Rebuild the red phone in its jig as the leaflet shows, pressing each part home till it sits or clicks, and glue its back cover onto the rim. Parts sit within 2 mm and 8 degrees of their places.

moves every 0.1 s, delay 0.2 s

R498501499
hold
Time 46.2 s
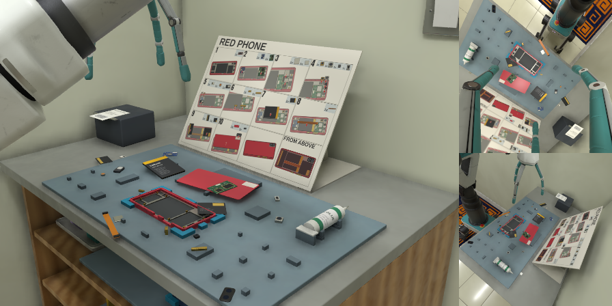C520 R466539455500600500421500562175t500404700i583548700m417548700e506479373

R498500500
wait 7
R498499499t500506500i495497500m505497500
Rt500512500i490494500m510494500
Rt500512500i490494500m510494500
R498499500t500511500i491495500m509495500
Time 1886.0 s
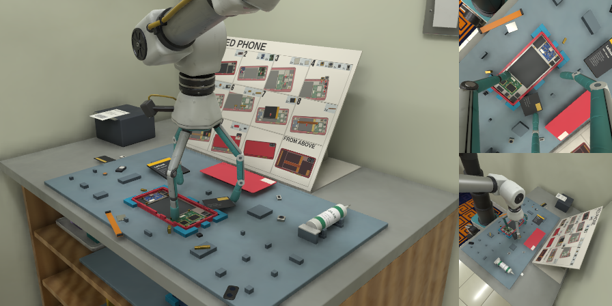C520 R487596446496599510548493587123t500432700i559534700m441535700e515485359

Rt500499499
hold
R498505500500501500500
R498509500499500501500
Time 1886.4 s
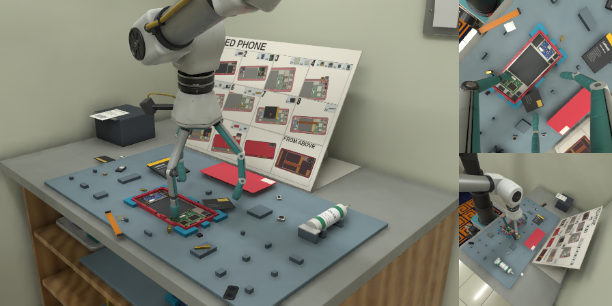C520 R488594446498599512551491585124t500432700i559534700m441534700e515485356

R497510501499497501500
R496507501499494500500
R496506501
R497506500501497499500
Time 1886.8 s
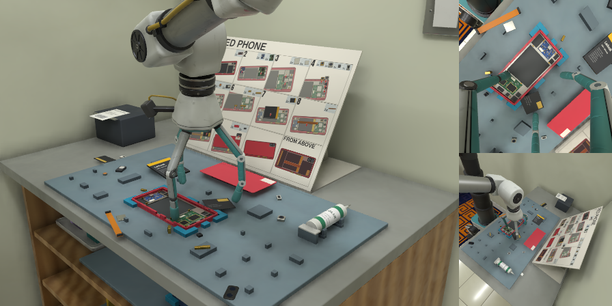C520 R488596446496599511550492586124t500431699i559534700m441534700e515485357

Rt500501501
hold
hold
hold
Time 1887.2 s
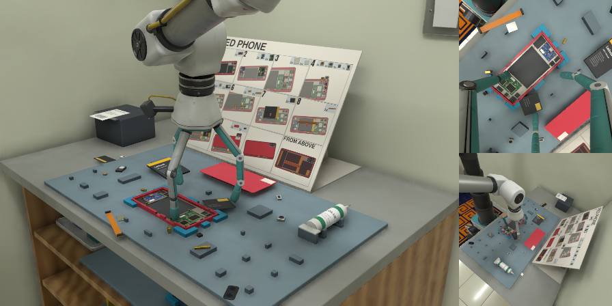C520 R487596447496599510547493588124t500431699i559534700m441534700e515485359

hold
hold
hold
Rt500501501
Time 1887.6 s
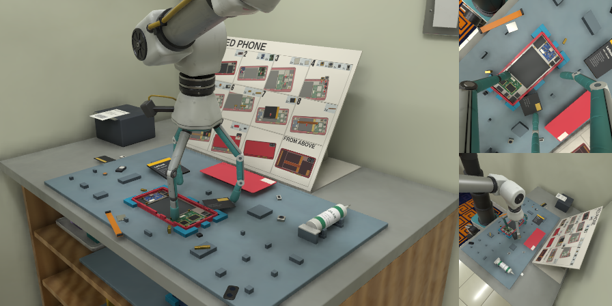C520 R487596447495599510547494588124t500431699i559534700m441534700e515485359

hold
hold
hold
hold
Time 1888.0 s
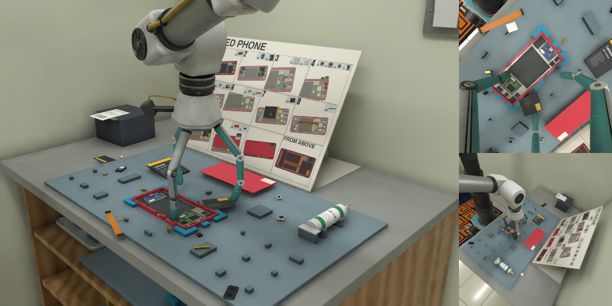C520 R487596447496599510547494588124t500431699i559534700m441534700e515485359

hold
hold
Rt500502501
Rm500499500
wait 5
R499505498
R500500497502503498500
R501495497503506498500
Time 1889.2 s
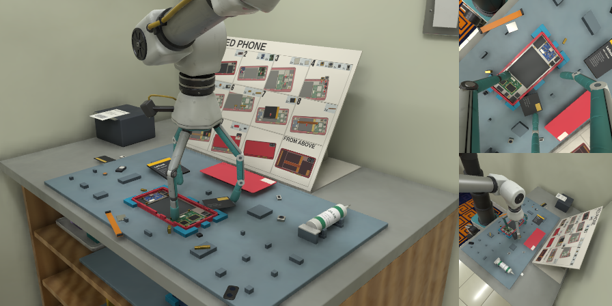C520 R487596447496599510547494588124t500431700i559534700m440534700e515485359

R501495497
hold
Rt500499499
hold
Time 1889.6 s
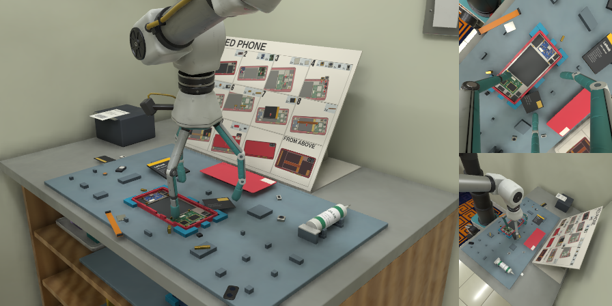C520 R488594446497599512551491586123t500433700i559534700m440534700e515485357

R498504500500500500500
R498509500
R497510501499497501500
R496507502499495500500
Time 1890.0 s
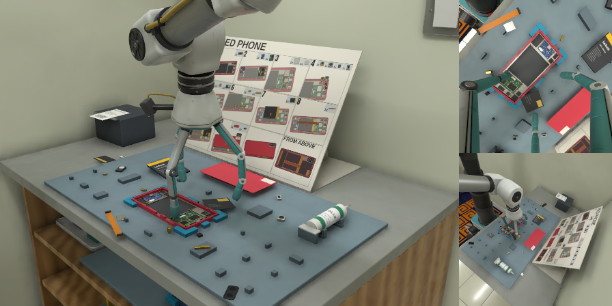C520 R488595446498599512551491585124t500432699i559534700m440534700e515485356

R496506501500495500500
R497506500
Rt500500501
hold
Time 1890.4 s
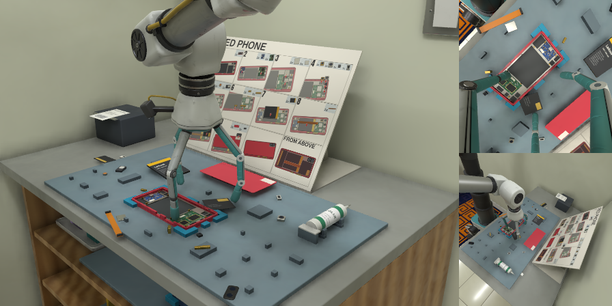C520 R487596447496599510547493588124t500432699i559534700m440534700e515486358

hold
hold
hold
hold
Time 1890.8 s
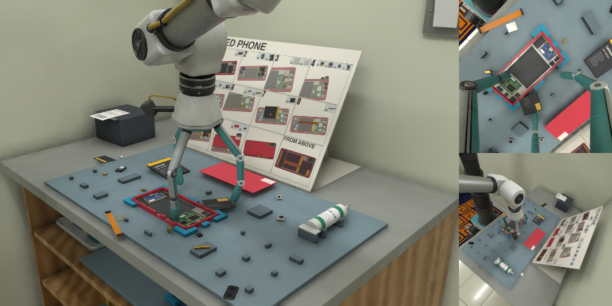C520 R487596447495599510547493588124t500431699i559534700m440534700e515485359

hold
hold
hold
hold
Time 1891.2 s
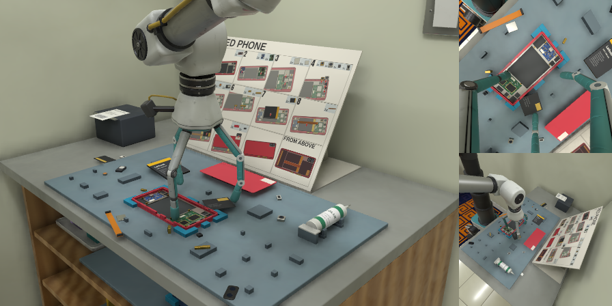C520 R487596447495599510547494588124t500431699i559534700m440534700e515485359

hold
Rm500501500
hold
Rt500501501
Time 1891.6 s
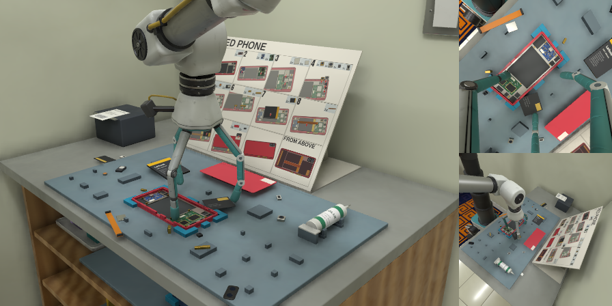C520 R487596447496599510547493588124t500431699i559534700m440534700e515485359

Rm501500500
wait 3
Rm500499500
R498505498
R499500498502503498500
R500495497503505498500
R501495497503505498500m501499500
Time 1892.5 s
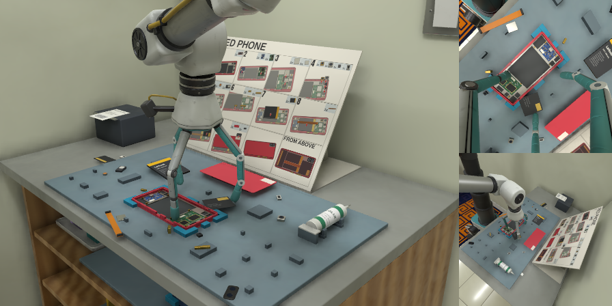C520 R487596447495599510547494588124t500432700i559534700m440534699e515485359

hold
R499498499t500499499
R498500500
R498504500500500500500e500499506
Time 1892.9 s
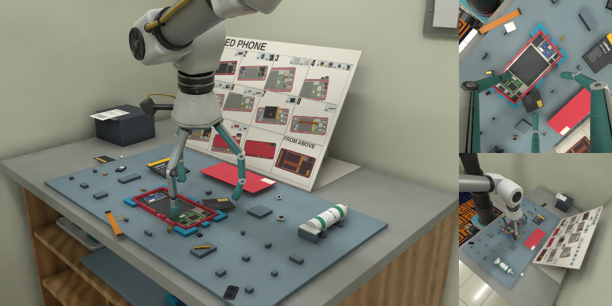C520 R488594446498599512551491585123t500432700i559534700m441534699e515485356

R498509500
R498509501499497501500
R496507501499495500500
R496506501500495500500
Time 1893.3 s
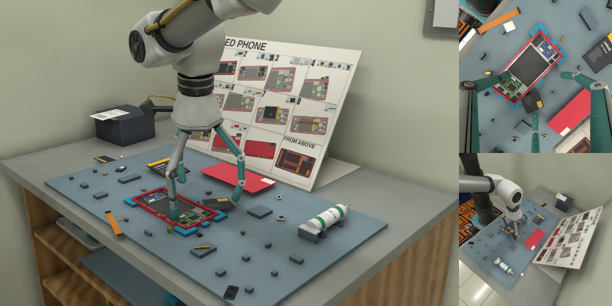C520 R488595446497599512551491585124t500431699i559534700m441534699e515485357

R497506500t500501501
hold
hold
Rt500501501
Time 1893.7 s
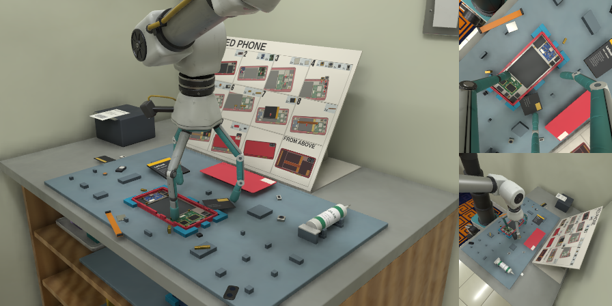C520 R487596447496599510547493588124t500431699i559534700m441534699e515485359

hold
hold
hold
hold
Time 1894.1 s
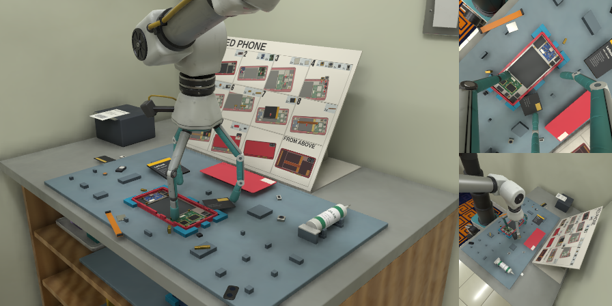C520 R487596446495599510547494588123t500431699i559534700m441534699e515485359

hold
Rm499500500
hold
Rm499501500
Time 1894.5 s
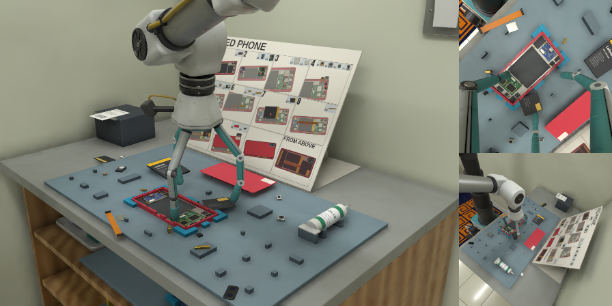C520 R487596447495599510547494588124t500431699i559534700m441534699e515485359

hold
hold
Rt500502501
hold
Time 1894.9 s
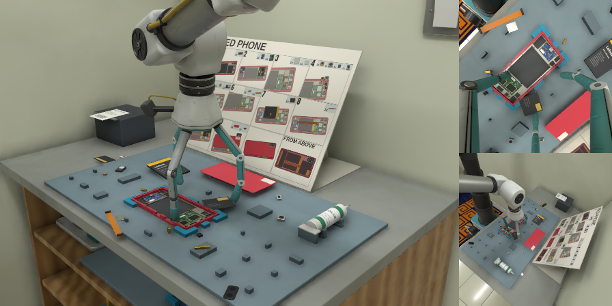C520 R487596447495599510547493588124t500431699i559534700m440535699e515485359

Rm501499500
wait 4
R499505499
R500500498502503498500
R501495497503505498500
R501494497503505498500
hold
Rt500499499
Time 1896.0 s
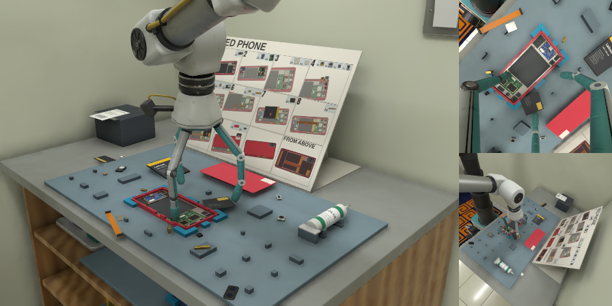C520 R488595446497599511550492586123t500433700i559534700m441534699e515485358

R498501500
R498505500500501500500
R498509500499500501500t500499500
R497510500499497501500
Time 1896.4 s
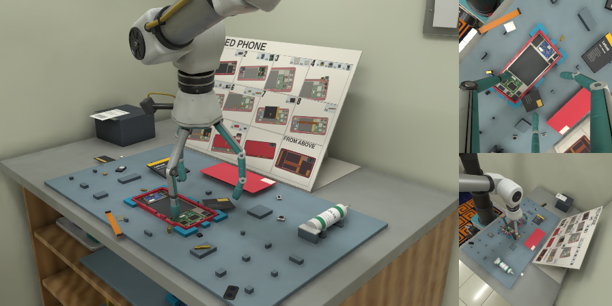C520 R488594446498599512551491585123t500432699i559534700m441534699e515485356

R496507502500494500500
R496506501
hold
R498506499501499499500
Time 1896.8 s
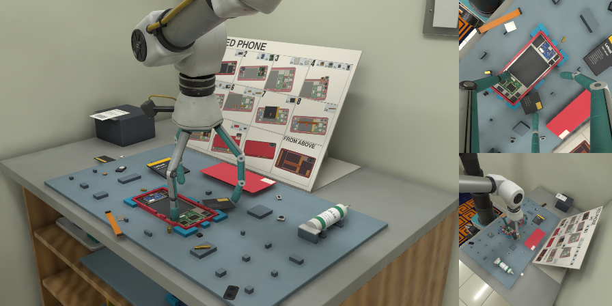C520 R487596447496599511548492587124t500431699i559534700m441534699e515485358

Rt500501501
hold
hold
hold
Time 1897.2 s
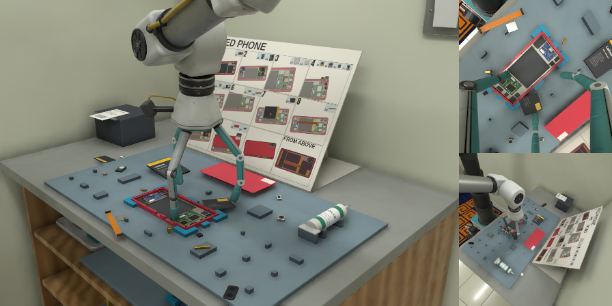C520 R487596447496599510547493588124t500431699i559534700m441534699e515485359

hold
hold
hold
hold
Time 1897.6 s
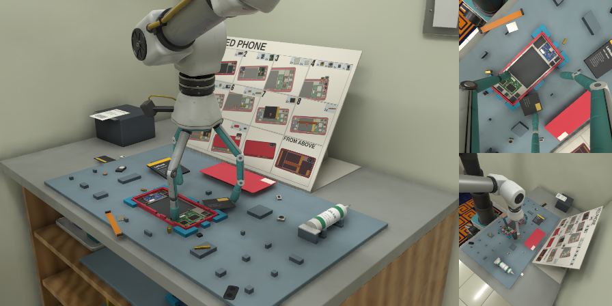C520 R487596447496599510547493588124t500432699i559534700m441534699e515485359

hold
hold
hold
hold
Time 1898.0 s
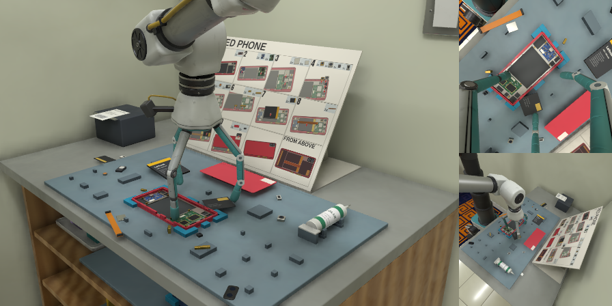C520 R487596447496599510547493588124t500431699i559534700m441534699e515485359

hold
hold
Rt500501501
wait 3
R499505498
R500500497502503499500
R501495496503506498500
R501494497m500500501
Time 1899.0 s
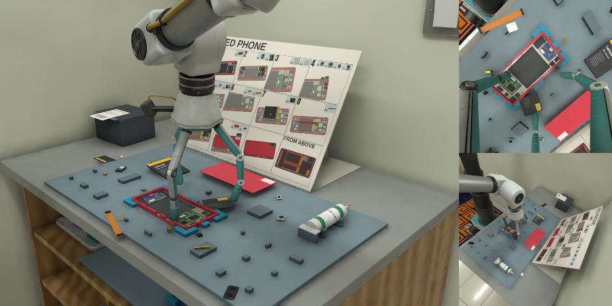C520 R487596447496599510547493588124t500431700i559534700m441534699e515485359

hold
R499498499501501499500t500500499m499500500
R498501500t500499499m500500499
R498505500
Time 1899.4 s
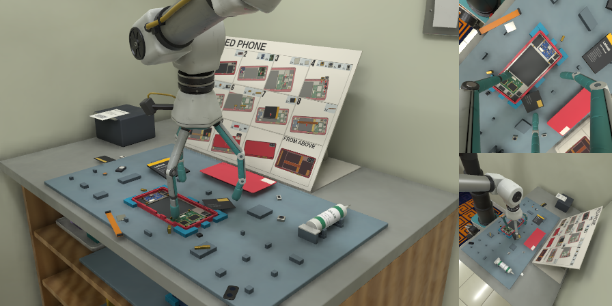C520 R488594446498599512551491585123t500432700i559534700m441534700e515485356

R498509500500500501500
R497509501499497501500
R496507502499494501500
hold
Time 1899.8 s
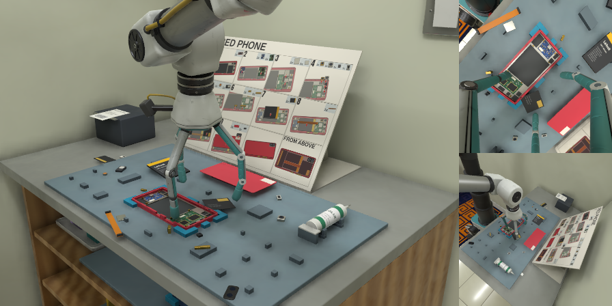C520 R488595446498599512551491585124t500431699i559534700m441534699e515486356

Rt500501501
R498505499
hold
hold
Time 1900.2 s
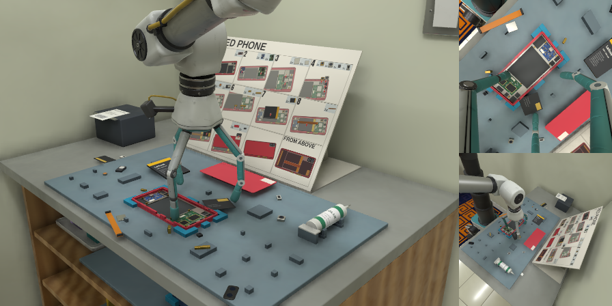C520 R487596447495599510547493588124t500431699i559534700m441534699e515486359

hold
hold
Rt500501501
hold
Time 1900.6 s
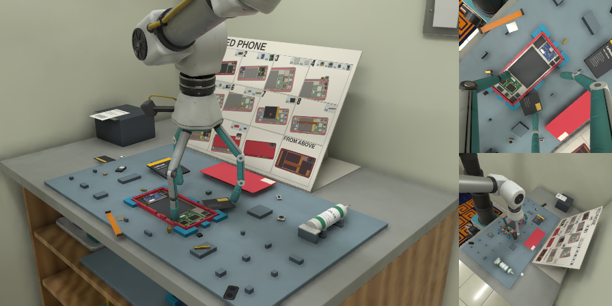C520 R487596446495599510547494588124t500431699i559534700m441534699e515485359

hold
hold
hold
hold
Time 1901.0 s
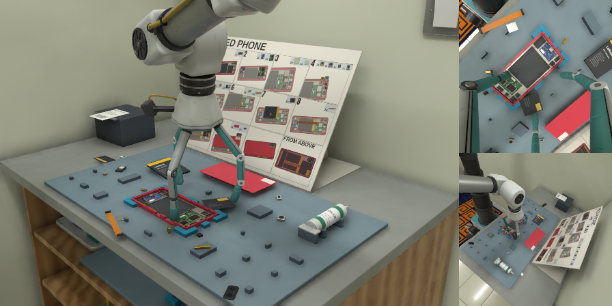C520 R487596446495599510547494588124t500431700i559534700m441534699e515485359

hold
hold
Rm500500501
Rt500502500
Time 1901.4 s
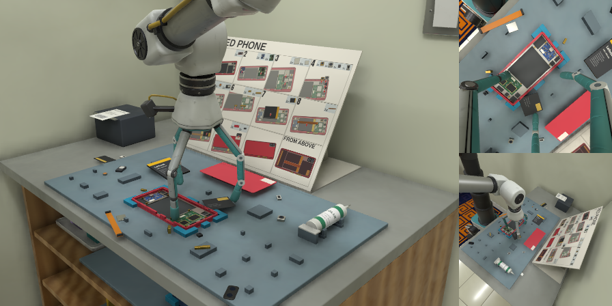C520 R487596446495599510547494588124t500431700i559534700m441534699e515485359

hold
Rm501499500
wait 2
Rt500502501
R499504499m501499500
R500499498502503498500m502498500
R501495497503505498500e501497495
R501494497503505498500
Rm499500500
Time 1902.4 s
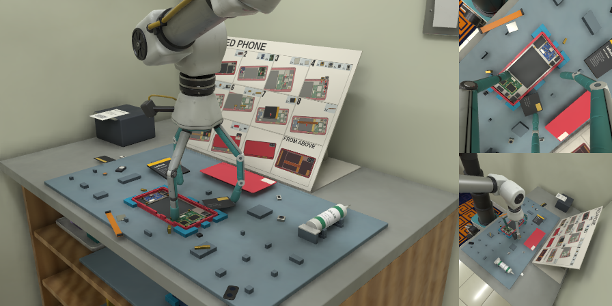C520 R487596446496599510547493588124t500431700i559534700m441535700e515485359

Rt500499500m499501500
R498500500
R498505500t500499499
R498509500499500501500
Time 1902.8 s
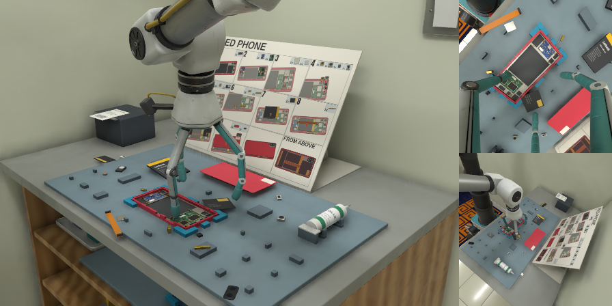C520 R488594446498599512551491585122t500433700i559534700m441534700e515484356

R497510501499497501500
R496507502499495500500
R496506501500495500500
Rt500500501
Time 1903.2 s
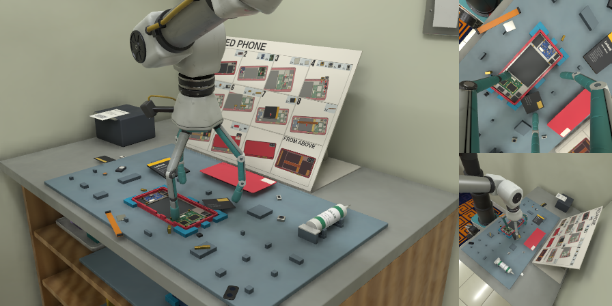C520 R488596446497599512551492586123t500432699i559534700m441534700e515485357

hold
hold
hold
hold
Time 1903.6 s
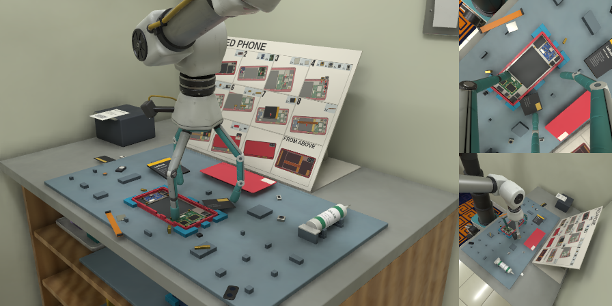C520 R487596446495599510547493588123t500432699i559534700m441534700e515485359

Rt500499501
hold
hold
hold
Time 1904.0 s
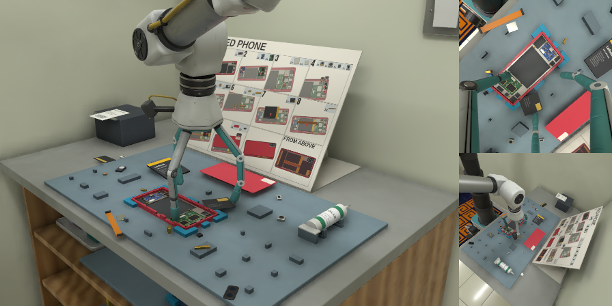C520 R487596446495599510547494588123t500432699i559534700m441534700e515485359

hold
hold
hold
hold
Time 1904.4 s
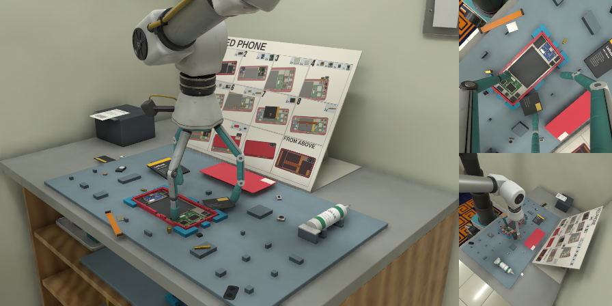C520 R487596446495599510547494588124t500432700i559534700m441534700e515485359

hold
hold
hold
hold
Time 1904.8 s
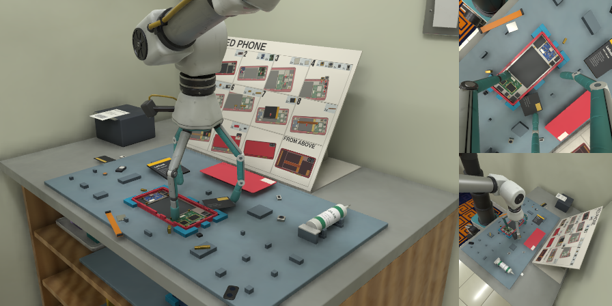C520 R487596447495599510547494588124t500432700i559534700m441534699e515485359

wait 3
R498504498
R499500497502503498500
R500495497503505498500
R501494497503505498500
R500495498
R499498499501502499500
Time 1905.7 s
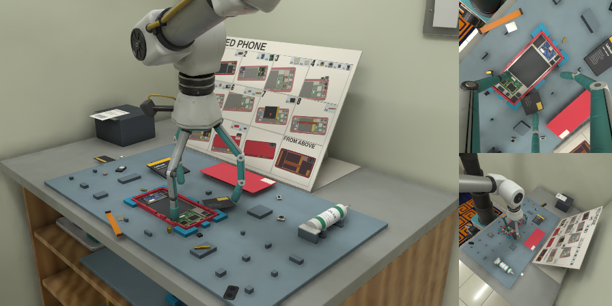C520 R488595446497599511550492586124t500431700i559534700m441534699e515485358

R498501500t500501499
R498505500
R498509500499499501500
R497509500499497501500
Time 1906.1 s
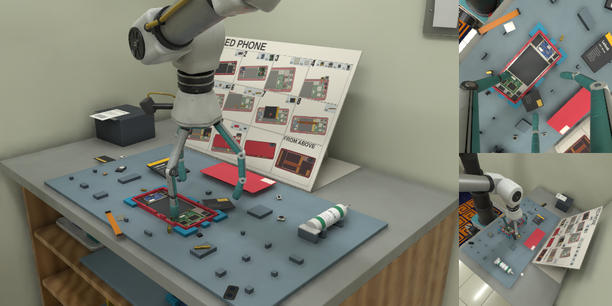C520 R488594446498599512552491585124t500432700i559534700m441534699e515485356

R496507501500494500500
R496506501
Rt500500501
hold
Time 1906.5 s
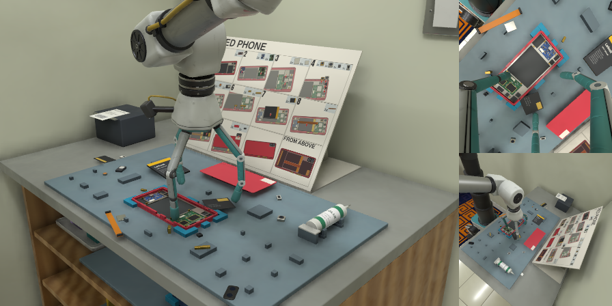C520 R487596446496599511548492587124t500432699i559534700m441534699e515485358

R499505499
R499505499501500499500t500500501
hold
Rt500500501
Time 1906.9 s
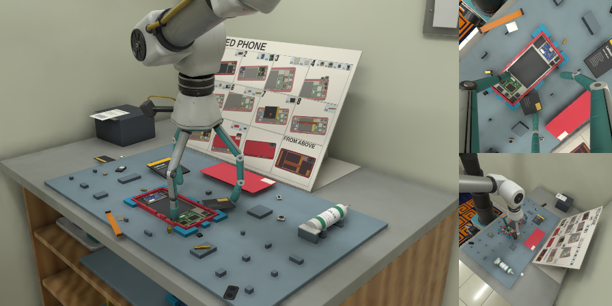C520 R487596446496599510547493588124t500432699i559534700m441534699e515485359

hold
hold
hold
hold
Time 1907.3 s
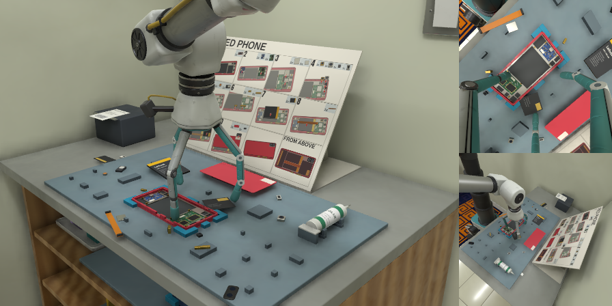C520 R487596446496599510547493588124t500432700i559534700m441534699e515485359

hold
hold
hold
hold
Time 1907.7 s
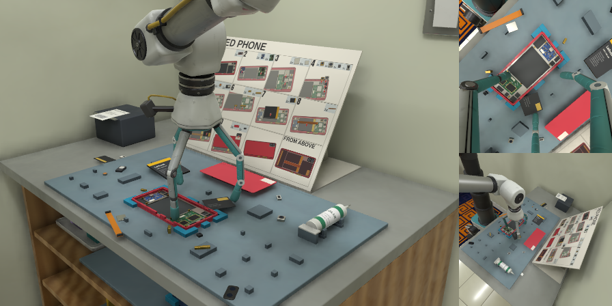C520 R487596447496599510547493588124t500432700i559534700m441534699e515485359

hold
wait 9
R500500497502503499500
R501495496503505498500
R501494497503505498500
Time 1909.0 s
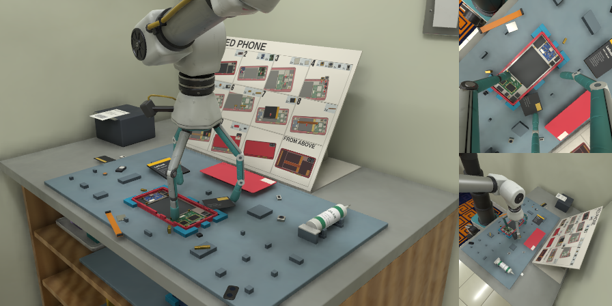C520 R487596447496599510547493588124t500431700i559534700m441534699e515485359

hold
Rt500500499
R498501500
R498505500500500500500
